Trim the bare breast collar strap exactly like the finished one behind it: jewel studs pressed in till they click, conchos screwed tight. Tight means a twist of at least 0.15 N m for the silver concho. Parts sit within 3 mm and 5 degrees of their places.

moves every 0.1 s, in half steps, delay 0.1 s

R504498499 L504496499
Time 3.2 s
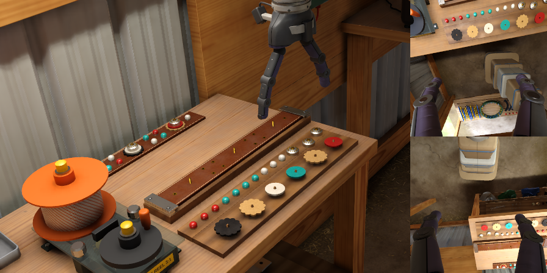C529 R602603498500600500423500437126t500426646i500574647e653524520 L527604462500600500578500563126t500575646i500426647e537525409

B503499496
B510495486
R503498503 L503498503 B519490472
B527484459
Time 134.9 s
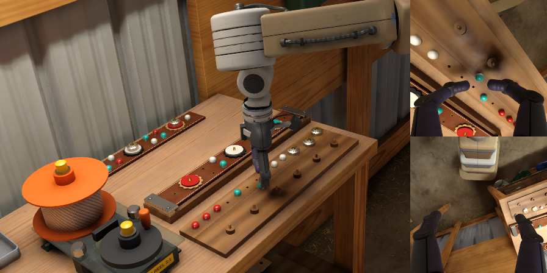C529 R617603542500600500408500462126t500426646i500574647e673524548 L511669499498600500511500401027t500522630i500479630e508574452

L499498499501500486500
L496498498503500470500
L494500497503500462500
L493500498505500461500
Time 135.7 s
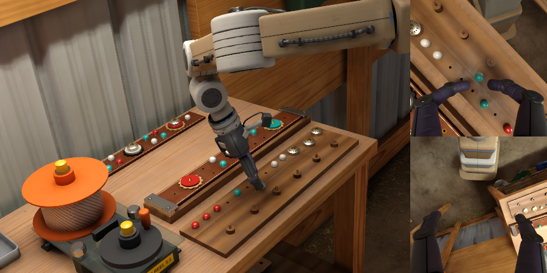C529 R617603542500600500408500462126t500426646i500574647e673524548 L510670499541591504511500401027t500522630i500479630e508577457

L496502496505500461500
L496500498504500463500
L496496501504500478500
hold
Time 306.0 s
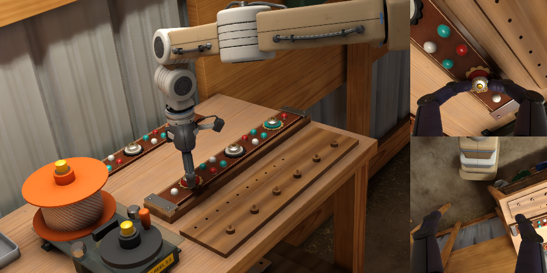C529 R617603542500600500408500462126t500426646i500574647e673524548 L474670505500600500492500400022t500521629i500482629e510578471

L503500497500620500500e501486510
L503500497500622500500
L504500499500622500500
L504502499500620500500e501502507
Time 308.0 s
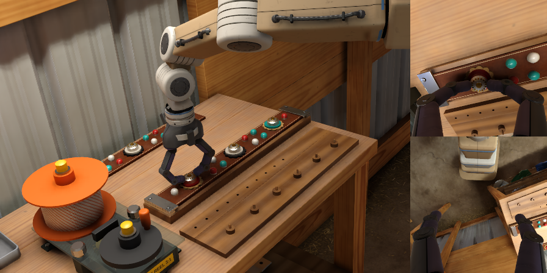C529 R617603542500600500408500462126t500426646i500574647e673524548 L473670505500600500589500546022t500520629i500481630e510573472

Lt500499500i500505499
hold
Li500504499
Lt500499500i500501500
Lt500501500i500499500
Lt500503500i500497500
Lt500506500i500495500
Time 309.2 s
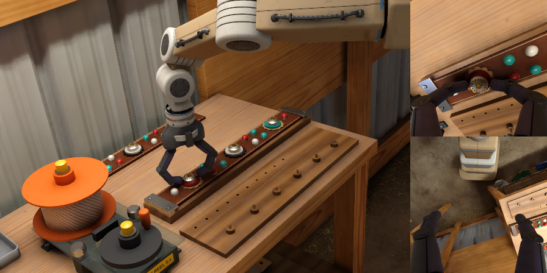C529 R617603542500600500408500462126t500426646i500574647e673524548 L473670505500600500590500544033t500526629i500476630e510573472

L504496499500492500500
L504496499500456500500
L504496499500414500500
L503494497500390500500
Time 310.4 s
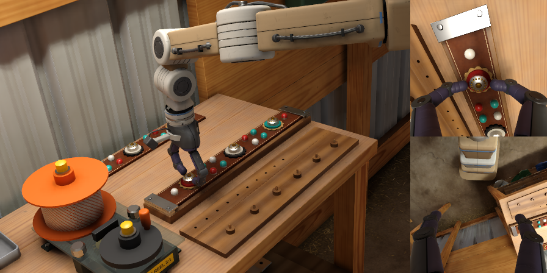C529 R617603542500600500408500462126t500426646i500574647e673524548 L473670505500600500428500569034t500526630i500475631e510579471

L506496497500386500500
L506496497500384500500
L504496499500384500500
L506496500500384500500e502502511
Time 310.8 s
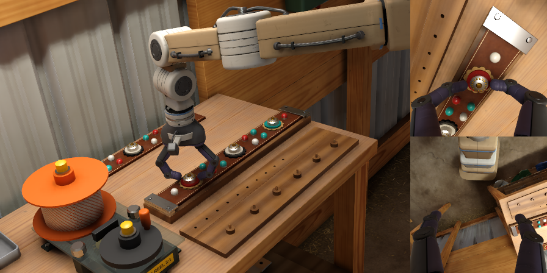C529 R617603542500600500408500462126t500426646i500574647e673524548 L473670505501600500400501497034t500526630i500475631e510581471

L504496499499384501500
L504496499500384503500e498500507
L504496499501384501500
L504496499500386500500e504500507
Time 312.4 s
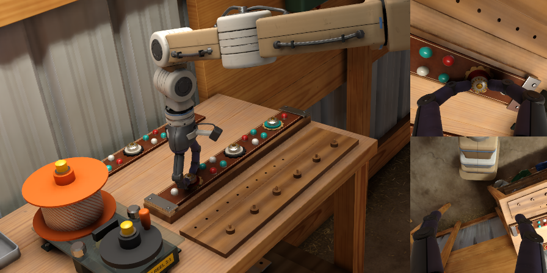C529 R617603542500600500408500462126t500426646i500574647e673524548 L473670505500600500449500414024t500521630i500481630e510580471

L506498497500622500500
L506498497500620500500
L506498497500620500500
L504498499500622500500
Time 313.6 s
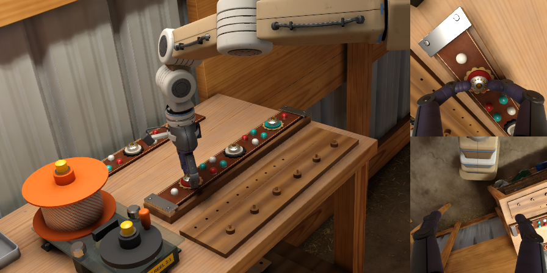C529 R617603542500600500408500462126t500426646i500574647e673524548 L473670505500600500494500600023t500521630i500481630e510575471

L503498500500616500500
L501498499500574500500
hold
hold
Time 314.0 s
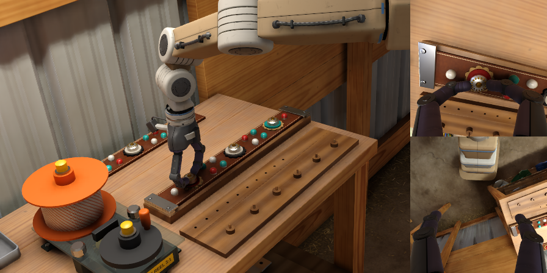C529 R617603542500600500408500462126t500426646i500574647e672524548 L474670505500600500546500589022t500520629i500481630e510575471

hold
L503500500500524500500
L503500500500544500500
L503500500500536500500
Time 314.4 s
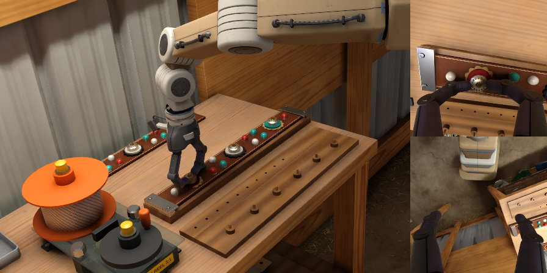C529 R617603542500600500408500462126t500426646i500574647e672524548 L473670504500600500559500581022t500520629i500481630e510574472

hold
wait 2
Lt500491496i500516492
Lt500500499i500501500
Lt500502500i500498500
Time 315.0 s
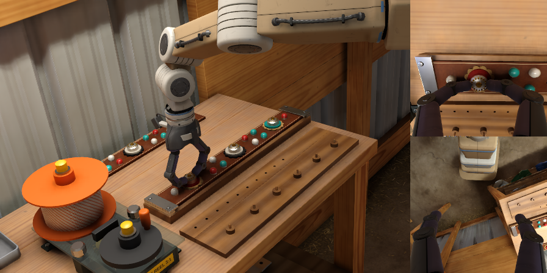C529 R617603542500600500408500462126t500426646i500574647e673524548 L473670504500600500564500577022t500520629i500482630e510574472

Lt500504500i500496500
L503500500t500509502i500491501
Lt500509502i500491501
Lt500504501
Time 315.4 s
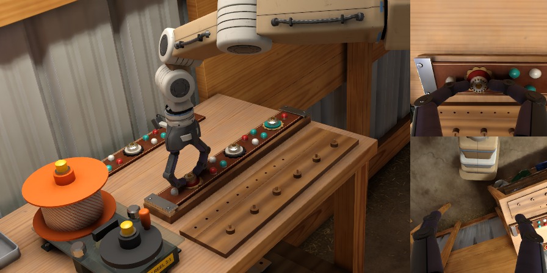C529 R617603542500600500408500462126t500426646i500574647e673524548 L473671505500600500564500577034t500526630i500476630e510574472

Li500498500
Lt500498499
Li500501500
L504488499t500499500
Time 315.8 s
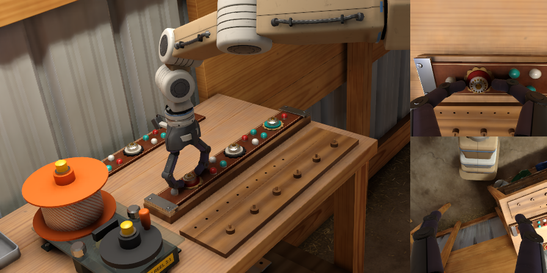C529 R617603542500600500408500462126t500426646i500574647e673524548 L473670505500600500564500577039t500528630i500472630e510574472

L504474499
L507468496501498501500t500507504i500488510
L510474493500492500500t500512512i500488514
L519474491500482500500t500514514
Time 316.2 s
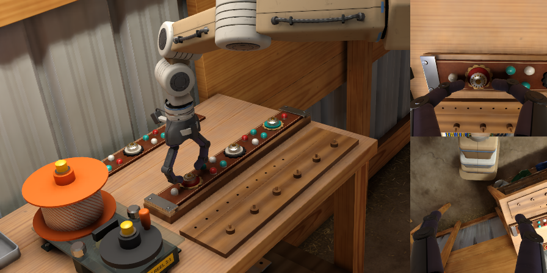C529 R617603542500600500408500462126t500426646i500574647e673524548 L474666504500600500562500578054t500534635i500463639e509572469

L532462487500470500500i500494506
L546444479500464500500
L561428472500460500500
L564424472500462500500
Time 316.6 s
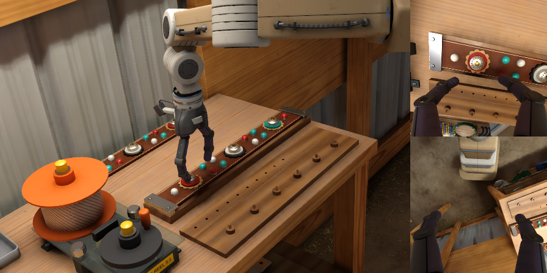C529 R617603542500600500408500462126t500426646i500574647e673524548 L482656501499600500543500590069t500543645i500457645e508568457

L561426474499464499500t500501499
L555434477499468499500t500501500
L549442480499472499500
L540454482497476497500
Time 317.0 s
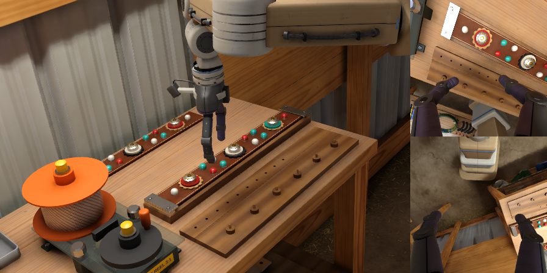C529 R617603542500600500408500462126t500426646i500574647e673524548 L492643496499600501521499598070t500544645i500457645e509563447

L526470487497484497500
L513486493499492499500
hold
hold
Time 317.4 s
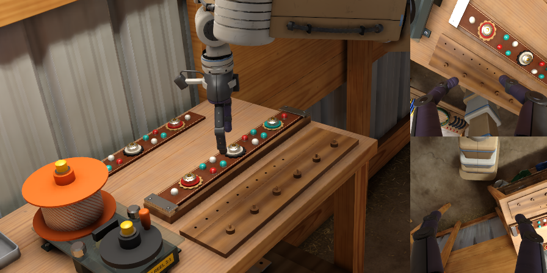C529 R617603542500600500408500462126t500426646i500574647e673524548 L495640495500600500513500599070t500544645i500457645e510560446

hold
hold
hold
hold
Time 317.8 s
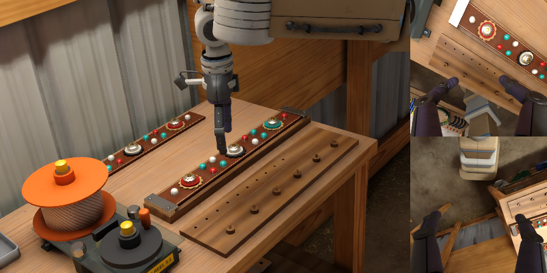C529 R617603542500600500408500462126t500426646i500574647e673524548 L495640495500600500514500599070t500544645i500457645e510560446

hold
hold
hold
hold
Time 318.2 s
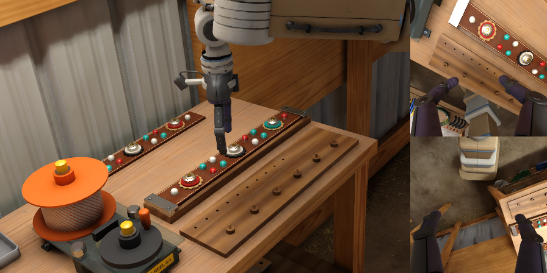C529 R617603542500600500408500462126t500426646i500574647e673524548 L495640495500600500514500599070t500544645i500457645e510560446

done
